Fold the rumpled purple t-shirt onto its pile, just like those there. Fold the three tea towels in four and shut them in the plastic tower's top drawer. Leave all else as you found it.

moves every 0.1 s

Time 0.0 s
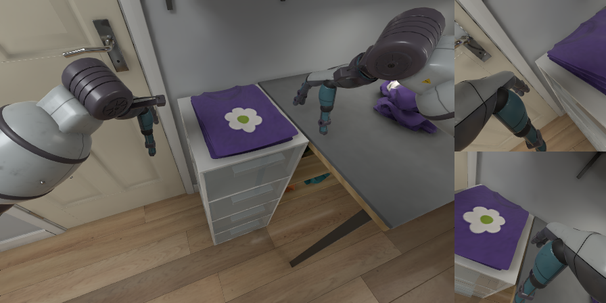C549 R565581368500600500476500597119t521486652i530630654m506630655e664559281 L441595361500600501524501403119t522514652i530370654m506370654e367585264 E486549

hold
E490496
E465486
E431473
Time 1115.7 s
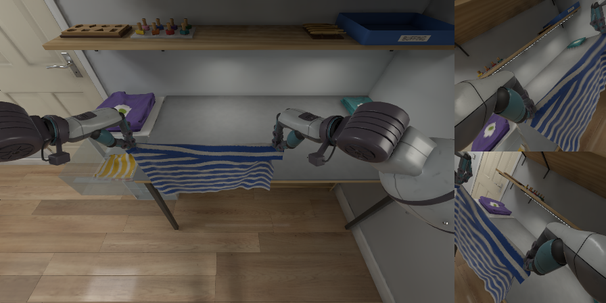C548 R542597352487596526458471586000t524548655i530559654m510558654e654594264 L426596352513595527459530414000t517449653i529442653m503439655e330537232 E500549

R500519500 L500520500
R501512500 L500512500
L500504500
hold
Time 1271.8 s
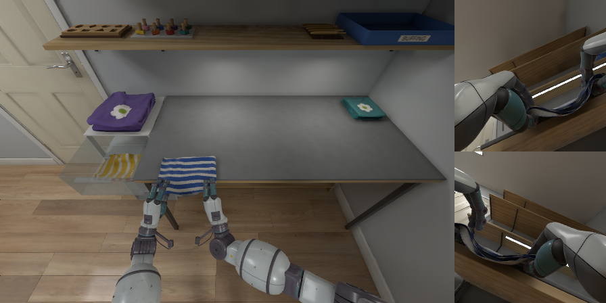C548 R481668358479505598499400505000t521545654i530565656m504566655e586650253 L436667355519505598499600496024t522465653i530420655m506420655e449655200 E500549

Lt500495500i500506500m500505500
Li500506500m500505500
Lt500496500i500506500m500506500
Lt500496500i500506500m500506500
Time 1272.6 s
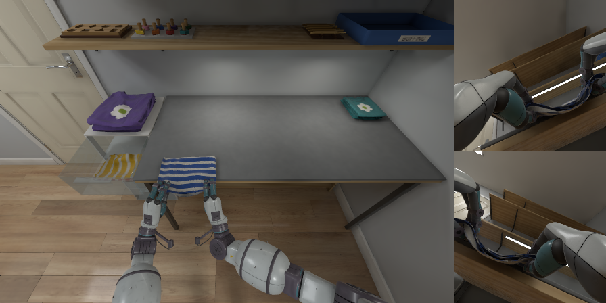C548 R481668358479505598499400505000t521545654i530565656m504566655e586650253 L436667355519505598499600496002t522456654i530434655m506433654e449655200 E500549

Lt500494500i500506499m500505500
Lt500497499i500505499m500503500
Lt501483495i499512496m501506497
Lt503468488i498522491m501511495
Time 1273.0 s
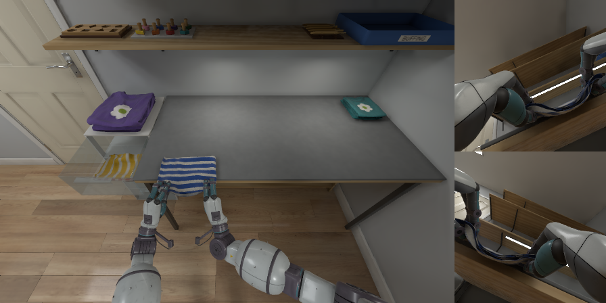C548 R481668358479505598499400505000t521545654i530565656m504566655e586650253 L436667355519505598499600496001t521457654i530435656m506436655e449655200 E500549

Lt505456480i498529486m501514492
hold
hold
Lm504513493
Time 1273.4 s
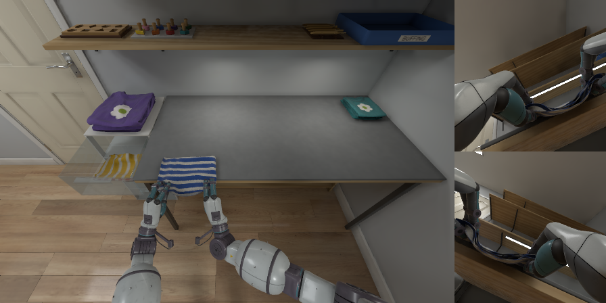C548 R481668358479505598499400505000t521545654i530565656m504566655e586650253 L436667355519505598499600496000t521455654i530436655m503437654e449655200 E500549

hold
Li498529486
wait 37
R500488500498500500500 L499487501498501500500
R500476499496500499500 L499475503495502501500e497498490
R501470499495500499500 L499469503495502501500e498498490
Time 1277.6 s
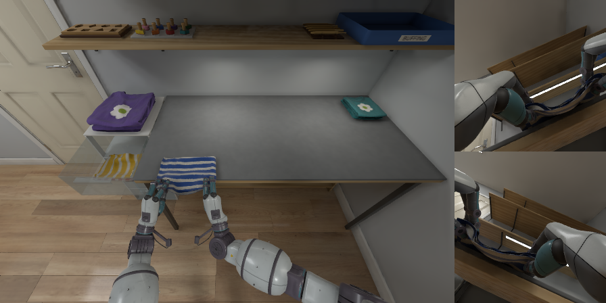C549 R481663358480508598498400508000t521545654i530565656m504566655e589649252 L436661356521508597498600492000t521456654i530436655m503438655e448654198 E500549

R501472498495500499500 L499471502495502501500e493498490
R500472499495500499500 L498470504495502501500
R497473500495500499500 L496471506495503501500
R493475501496501499500 L493474507495503501500
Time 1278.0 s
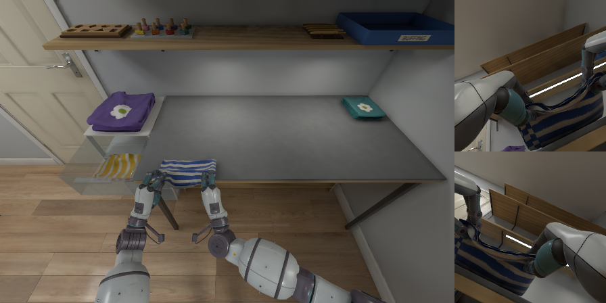C548 R480651358480517597497401516000t521545654i530565656m504566655e593649249 L435649358524516596496599484000t521456654i530436655m503438655e442653195 E500549

R491475503496503499500 L490475508496504501500e464496500
R488476503496504500500 L488476509497504501500e459495503
R486476503497504500500 L487476510497504502500e458494506
R486477503497504500500t505543480 L487477510496504502500e464494508
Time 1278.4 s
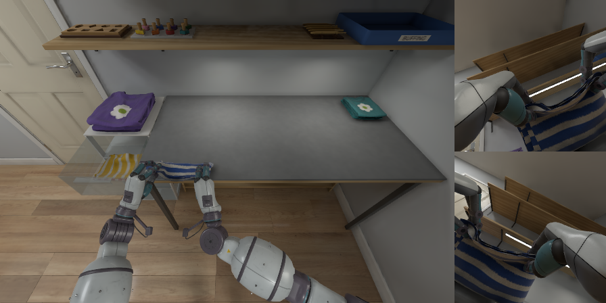C548 R476641359485522596497403522000t521545654i530565656m504566655e587651246 L430639362529522593493598479000t521456654i530436655m503438655e425651196 E500549

R486477504496504500500 L486476510496504501500e469494510
R486477504496504499500 L486477510496504501500e471494511
R486477503496504499500 L486477511497504501500e469493512
R485478503496504500500 L486477512497504501500e463489513
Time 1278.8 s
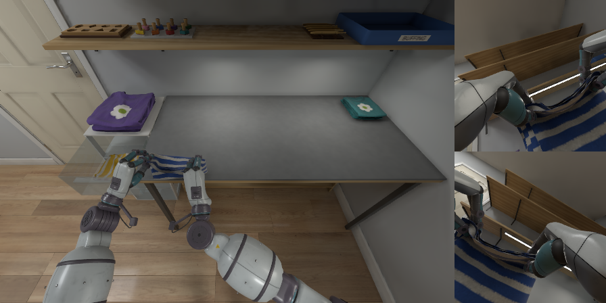C548 R470632361492528596497404528000t521545654i530565656m504566655e577654245 L425629366534528590490596474000t521456654i530436655m503438655e411648200 E500549

R483480503496504500500 L484479512496504502500
R480482503495506500500 L482482512495505503500
R477485503494507500500 L480485514495507503500e449477518
R475486502493508500500 L478487515495508503500e455478523
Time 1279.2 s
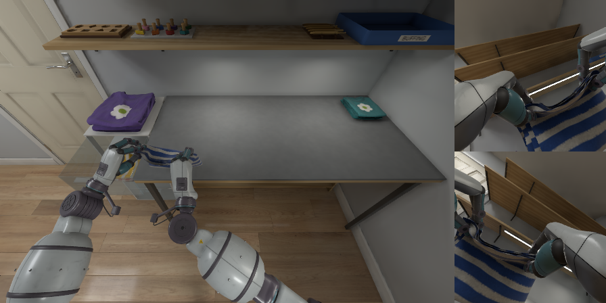C548 R463624362499535594500406535000t521545654i530565656m504566655e561656244 L418622371540535585484594469000t521456654i530436655m503438655e391640207 E500549

R474488502493508500500 L477489516494509503500e456475524
R473488502493509501500e453496507 L477489516494509503500e455471524
R473488503494509501500e460493519 L478488515494508504500
R475490503493508500500e464491523 L479490515494508504500
